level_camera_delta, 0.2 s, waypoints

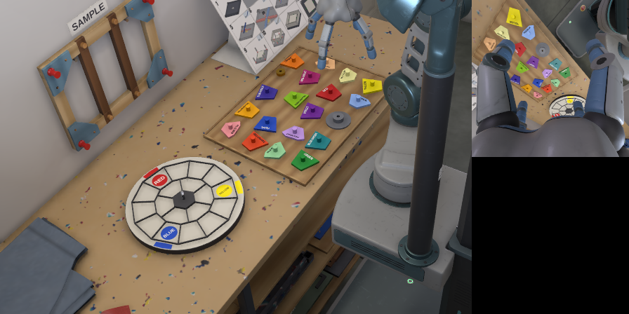R 130 1066 1398, 0 100 0, -59 0 -81, 160, tips 0 -91 158, 91 0 158, 0 91 158, -91 0 158. Base. Camera 1388, -9 72 69, 99 13 0

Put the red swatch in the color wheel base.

R498508506500503500481t500512500i488500500m500488500r512500500
